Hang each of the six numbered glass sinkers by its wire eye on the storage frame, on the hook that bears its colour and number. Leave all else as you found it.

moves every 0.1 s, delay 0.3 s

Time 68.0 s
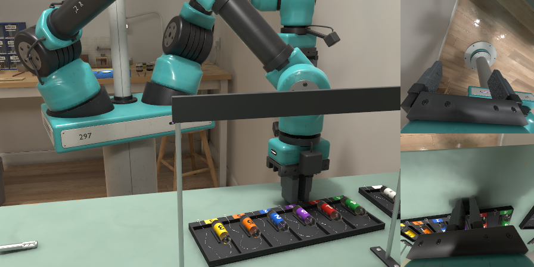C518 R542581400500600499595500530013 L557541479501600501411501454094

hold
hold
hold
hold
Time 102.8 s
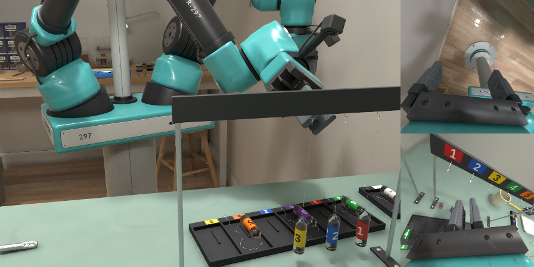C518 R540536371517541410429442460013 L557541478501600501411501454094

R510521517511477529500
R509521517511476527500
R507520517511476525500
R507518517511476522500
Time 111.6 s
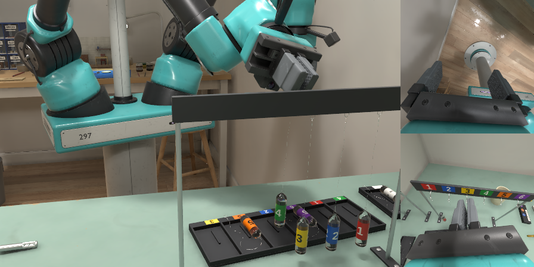C518 R528521363517529406404482477006 L557541479500600501411501454094

R491500495498502493500
R496499497499501497500
hold
hold
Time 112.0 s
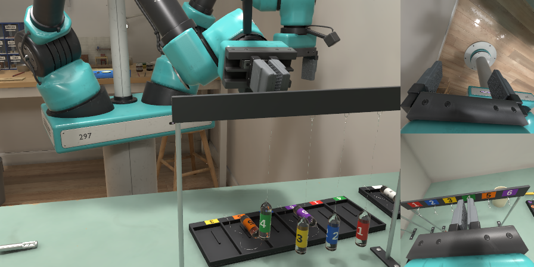C518 R521521359516520403401498483006 L557541479501600501411501454094

hold
hold
hold
hold
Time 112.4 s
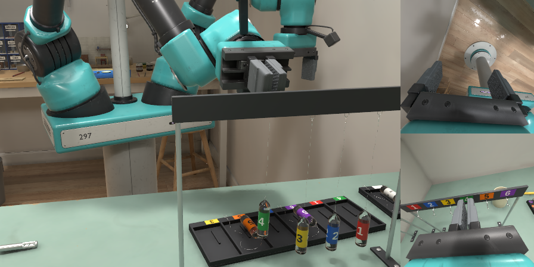C518 R521521359516519403401500484006 L557541479501600501411501454094

hold
hold
R501505498500500499500
R502509495
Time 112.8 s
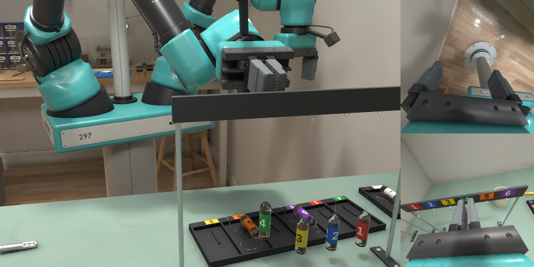C518 R521521359516519403401500483006 L557541479501600501411501454094

R502507494
R501504494
R501502494
R501501495
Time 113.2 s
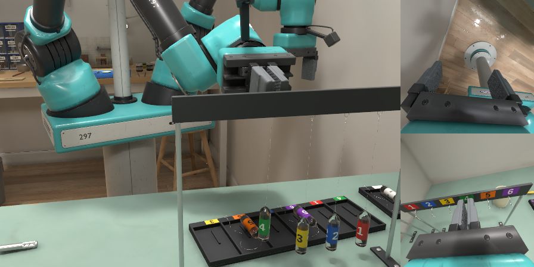C518 R522523357516519403401501484006 L557541478501600501411501454094

R500501496
R500502497
R500502498
R500502499
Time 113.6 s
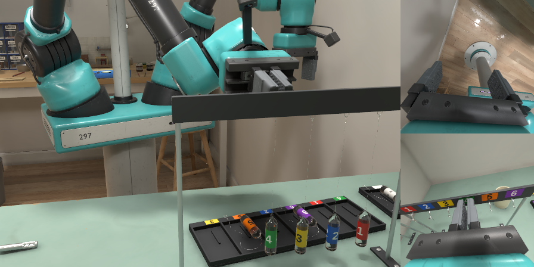C518 R522524355516519403401501483006 L557541479501600501411501454094

R500501499
hold
hold
hold
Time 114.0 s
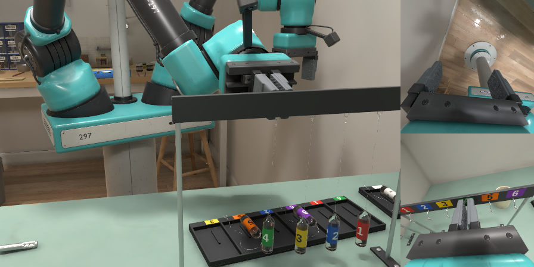C518 R522525354516519403401501483006 L557541479501600501411501454094

hold
hold
hold
hold
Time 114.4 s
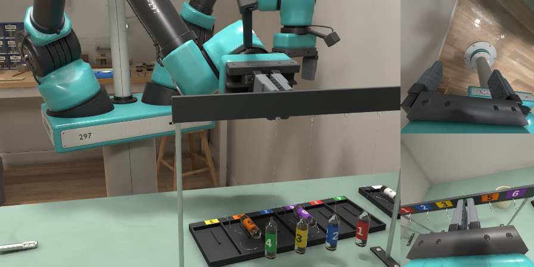C518 R522525354516519403401501483006 L557541479501600501411501454094

hold
R500500500500500500510
R500500500500500500507
hold
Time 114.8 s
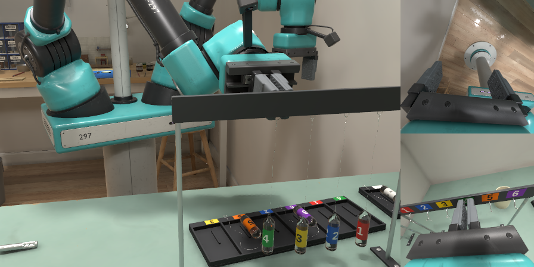C518 R522525354516519403401501483006 L557541479501600501411501454094

hold
R500500501
R500499504
R499499508499500501500
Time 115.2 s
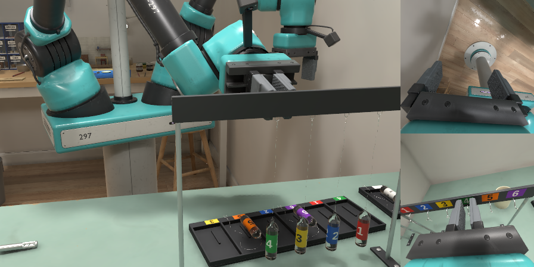C518 R522525354516519403401501483013 L557541479501600501411501454094

R498499512499500504500
R498501513499499507500
R498504513500498511500
R499509511501496516500
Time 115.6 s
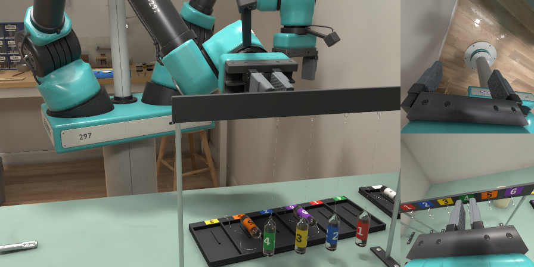C518 R521525358516519403401498483013 L557541478501600501411501454094

R501513509502493523500
R501517508504492528500
R500519509506490531500
R499520510509487533500
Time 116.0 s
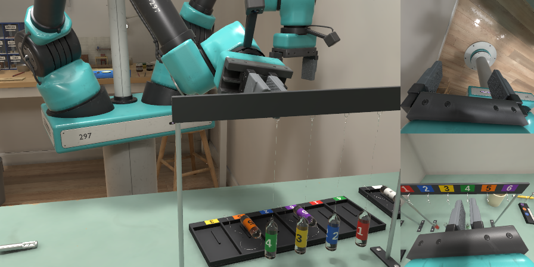C518 R521528363517524404406474477013 L557541478501600501411501454094

R499521510511485533500
R499522511511482533500
R498522512511480532500
R498522513512479531500
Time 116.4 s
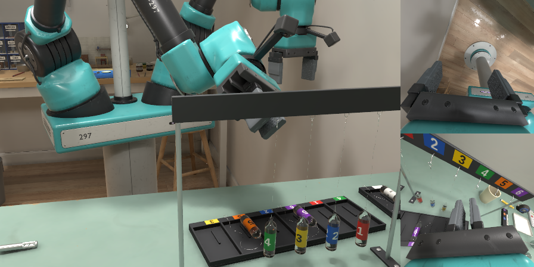C518 R521537367517544412435438456013 L557541479501600501411501454094

R497522513512477530500
R496521513512475528500
R496520513512474525500
R496518513511474523500
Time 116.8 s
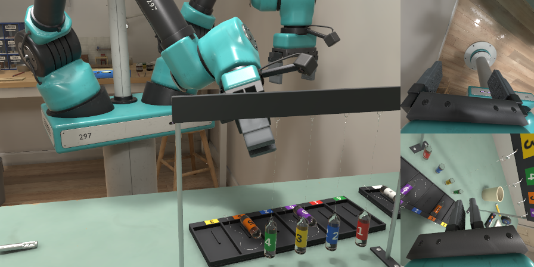C518 R520546371516564425480428434013 L557541479501600501411501454094

R494517513511475521500
R494517512511475518500
R494515511510475516500
R494514510509476514500
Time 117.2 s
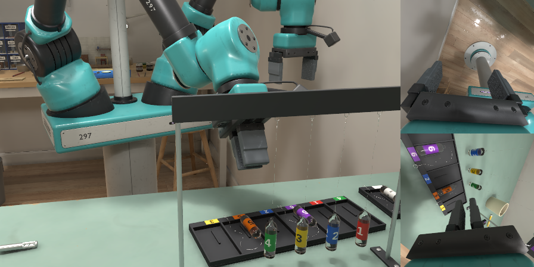C518 R518556378513583446539446425013 L557541479501600501411501454094

R494513510509476513500
R493513510510476512500
R494512510510476511500
R494511509510476510500
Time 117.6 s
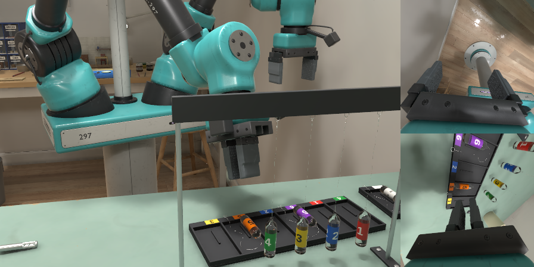C518 R516562382511592462570466437013 L557541478501600501411501454094

R493511509510475509500
R492512509509473508500
R492513509509472507500
R492513508509472506500
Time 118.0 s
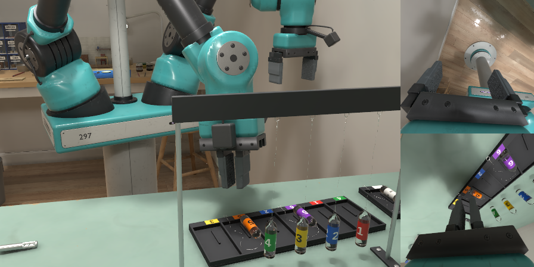C518 R513567386506598480592487464013 L557541479501600501411501454094

R492512507508473505500
R493511506505476503500
R495509505503482501500
R497505503501489500500
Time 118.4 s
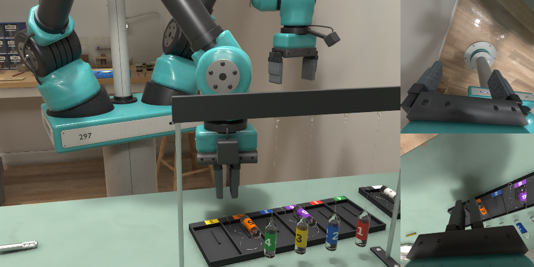C518 R509573390502600495600499504013 L557541479501600501411501454094

R498502501500495500500
R499501500500497500500
hold
hold
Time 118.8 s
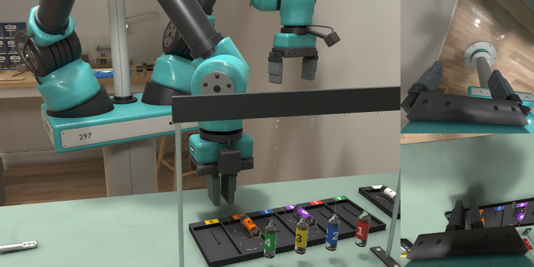C518 R507576391500600500596500528013 L557541479501600501411501454094

hold
hold
hold
hold
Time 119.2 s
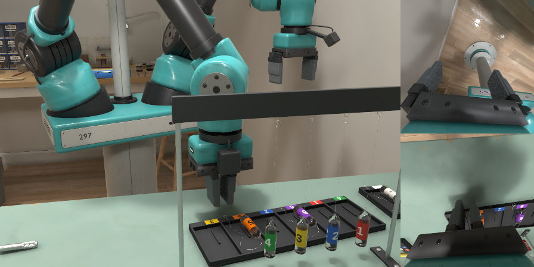C518 R507576391500600500596500530013 L557541479501600501411501454094

hold
hold
R500507499
R500513497499499501500
